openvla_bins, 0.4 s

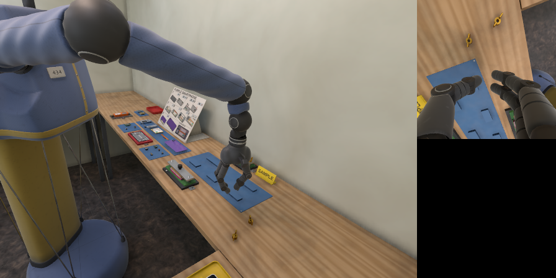R 88 178 868, -7 91 41, -98 3 -22, 18, tips 0 -21 177, 15 19 178, -15 20 178. Base. Camera 1422, 5 -91 -41

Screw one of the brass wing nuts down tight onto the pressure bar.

173 160 95 127 149 136 31 128 128 128 128 128 128 128 128 128 128 128 128
